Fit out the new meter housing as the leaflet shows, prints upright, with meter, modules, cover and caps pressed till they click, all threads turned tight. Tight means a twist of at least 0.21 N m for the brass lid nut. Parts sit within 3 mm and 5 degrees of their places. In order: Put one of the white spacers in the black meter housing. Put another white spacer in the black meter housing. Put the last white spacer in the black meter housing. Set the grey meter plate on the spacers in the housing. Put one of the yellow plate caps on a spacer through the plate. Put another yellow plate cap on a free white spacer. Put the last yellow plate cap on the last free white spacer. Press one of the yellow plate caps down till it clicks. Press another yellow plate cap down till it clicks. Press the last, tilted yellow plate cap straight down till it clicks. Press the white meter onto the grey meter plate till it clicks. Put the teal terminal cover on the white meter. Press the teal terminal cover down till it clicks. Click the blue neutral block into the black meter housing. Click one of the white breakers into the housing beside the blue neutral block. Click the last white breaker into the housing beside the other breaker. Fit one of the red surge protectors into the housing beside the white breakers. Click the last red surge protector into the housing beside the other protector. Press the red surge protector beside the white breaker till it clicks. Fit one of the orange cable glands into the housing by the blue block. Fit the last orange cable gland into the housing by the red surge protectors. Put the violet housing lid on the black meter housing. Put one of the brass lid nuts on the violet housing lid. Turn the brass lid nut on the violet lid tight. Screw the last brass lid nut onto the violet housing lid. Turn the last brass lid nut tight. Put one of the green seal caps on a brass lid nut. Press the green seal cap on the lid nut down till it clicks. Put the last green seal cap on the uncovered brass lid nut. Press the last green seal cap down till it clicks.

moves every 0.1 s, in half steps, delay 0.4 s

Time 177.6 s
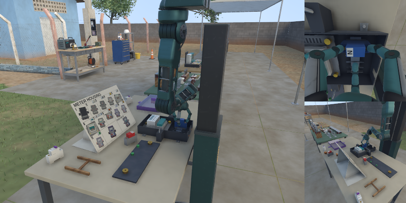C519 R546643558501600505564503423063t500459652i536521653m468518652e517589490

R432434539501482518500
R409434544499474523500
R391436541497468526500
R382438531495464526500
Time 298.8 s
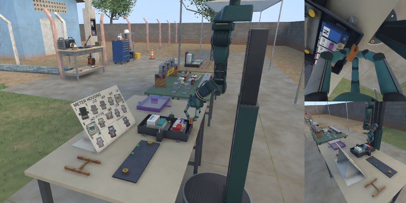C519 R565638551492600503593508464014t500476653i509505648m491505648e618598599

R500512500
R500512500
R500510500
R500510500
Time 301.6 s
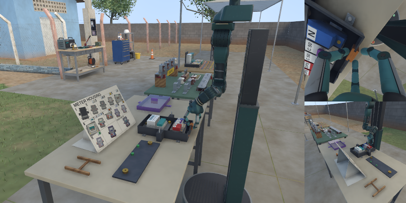C519 R566647551492600503593508464037t500473652i523514653m477513653e618598600

R488466495
R472460489501500498500
R443454481502498493500
R424452476502498491500
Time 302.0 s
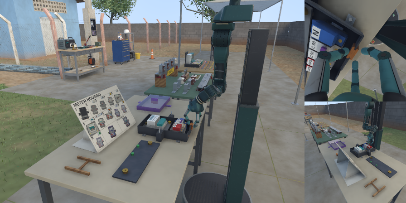C519 R565643551492600503593508464037t500473652i523513653m477513653e618598600

R429458479500498494500
R450470485501498496500
R475484493
hold
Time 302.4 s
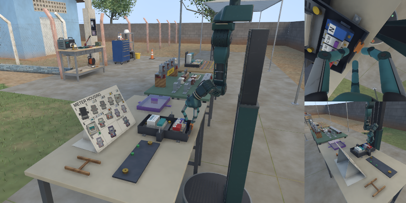C519 R557634548495600504593506465037t500473652i523513653m477513653e612600586

hold
hold
hold
hold
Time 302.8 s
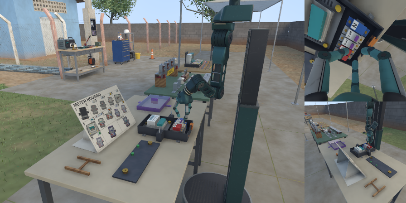C519 R548629545499600504594503466037t500473652i523513653m477513653e606601579

hold
R500502500
hold
hold
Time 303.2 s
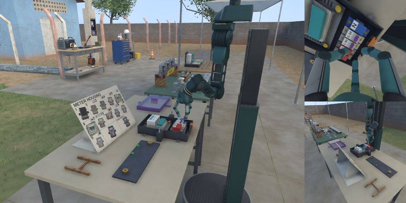C519 R548629545498600504594503466037t500473652i523513653m477513653e607601580

hold
B507500500
B521500500
B536500500
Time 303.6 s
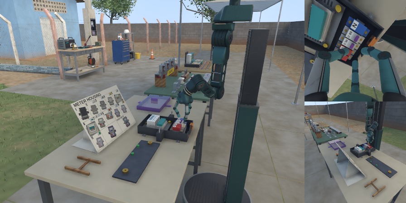C519 R548629545498600504594503466037t500473652i523513653m477513653e607601580

B542500500
B537500500
B523500499
hold
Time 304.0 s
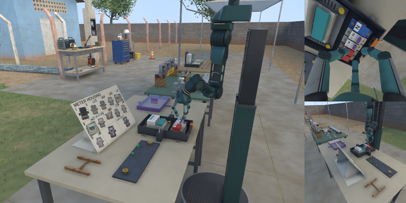C519 R542629547497600504594504466037t500473652i523513653m477513653e599601583

hold
hold
hold
hold
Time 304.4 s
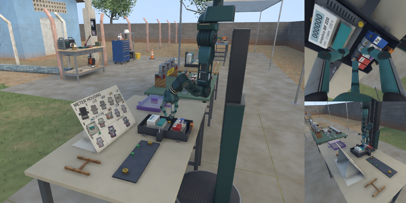C519 R528630553499600504594502466037t500473652i523513653m477513653e589601586

hold
hold
hold
hold
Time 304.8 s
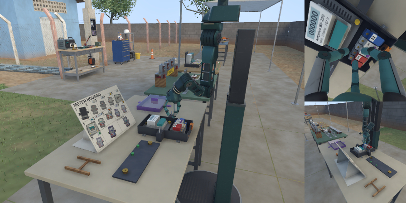C519 R531629552498600504594503466037t500473652i523513653m477513653e589601586

hold
R496480501
R495458504
R486432510
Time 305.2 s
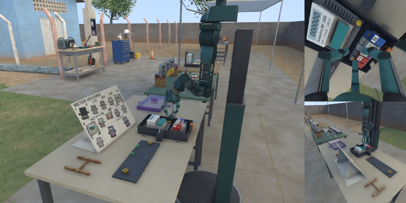C519 R531629552498600504594503466037t500473652i523513653m477513653e589601586

R473420522498502501500
R440440546494504502500
R406472573492506502500
R390492588492506502500
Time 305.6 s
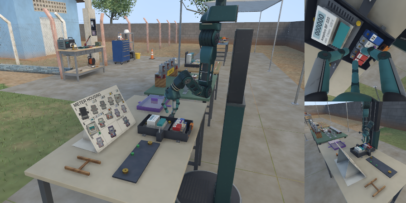C519 R529620553498600504594503466037t500473652i523513653m477513653e586601583

R388500588490506503500
R390500588491508505500
R392500587491508505500
R391500585493506504500
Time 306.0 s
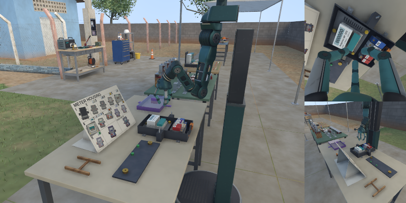C519 R512612566497600498592502462037t500473652i523513653m477513653e574599580

R389502586493506504500
R389504586491508507500
R389506586491508507500
R393516585491506505500
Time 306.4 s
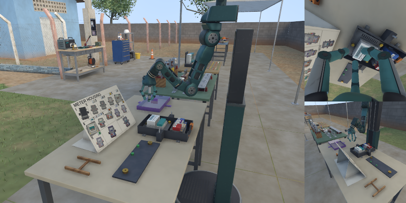C519 R488612585496600492590500457037t500473652i523513653m477513653e559595585

R398532579491506505500
R420554561493506506500
R443576541497504505500
R470596519
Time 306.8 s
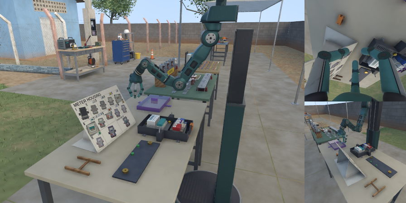C519 R464613603493599485588499453037t500473652i523513653m477513653e542586594

R490604503
R501590496
R503570495
R501544496
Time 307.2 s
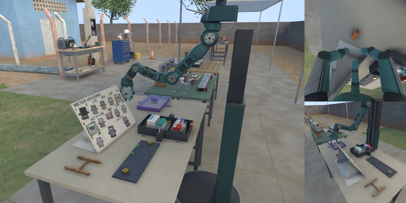C519 R451628613491598482587499451037t500473652i523513653m477513653e535580600

R501524498
R499512498
hold
R500502500
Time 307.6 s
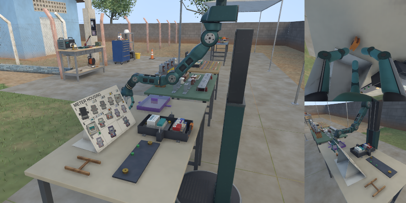C519 R451643613490598482587500450037t500473652i523513653m477513653e536581600

hold
hold
R500500500
hold
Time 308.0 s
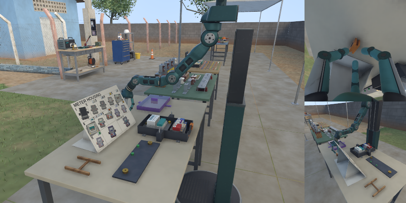C519 R451645613490598482587500450037t500473652i523513653m477513653e536581599

hold
R501504502498502501500
R499508502
R499516502500502500500
R500524500
R500528500
R500526500
R500516500
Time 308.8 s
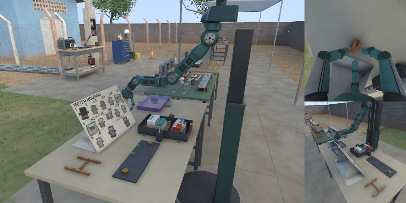C519 R451646613489598482586500449037t500473652i523513653m477513653e535580600

R500508500
hold
hold
hold
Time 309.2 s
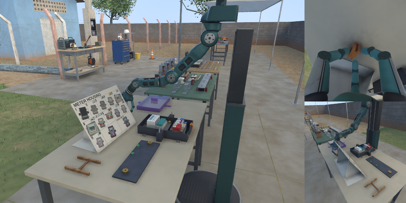C519 R451652613490598482586500449037t500473652i523513653m477513653e534579600

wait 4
Rt500505500i494497500m505497500
Rt500511500i490494500m510494500
Rt500511500i490494500
Rt500502499i496498498m504498498
Rt500506496i490494494m509495494
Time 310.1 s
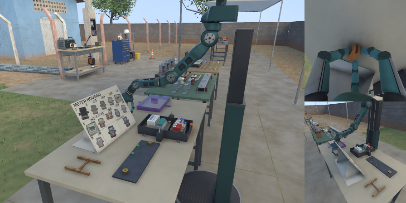C519 R451653613489598482586500449036t500474652i523513653m478513653e534579600

Rt500513492i484491489m516491489
R501492502t500515493i483490490m517490490
R501474502t500516493i485491491
R500448500
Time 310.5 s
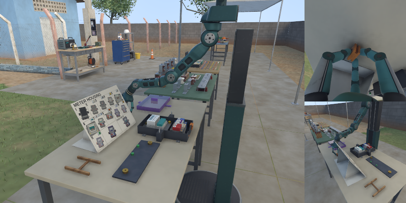C519 R451652613489598482586500449023t500478653i516509652m484509652e534579600

R500418500
R505400496
R514396490
R537420471500498500500
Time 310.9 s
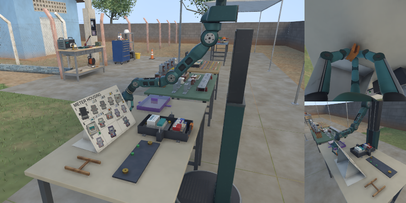C519 R451647614489598482586500449014t500476653i509505649m491505648e536580600

R571462442500496500500
R596492422500494500500
R605500416501494502500
R606502413501494502500
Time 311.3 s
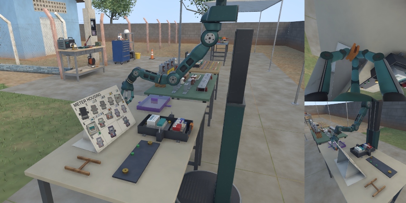C519 R455626611488598482586501449014t500476653i509505649m491505648e540584598

R605502416500494500500
R603502416500494500500
R603504416500494500500
R603504416500494500500
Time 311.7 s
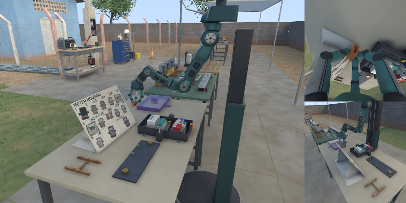C519 R476625594487598483588503453014t500476653i509505649m491505648e560595590

R605502416500494500500
R605502416501494502500
R603502416501494502500
R599502417500494500500
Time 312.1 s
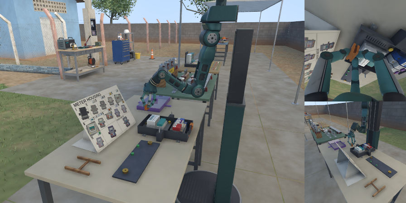C519 R499625576487598483590505456014t500476653i509505649m491505648e580600586

R596502421500494500500
R593502425
R588502429500496500500
R585502428500494500500
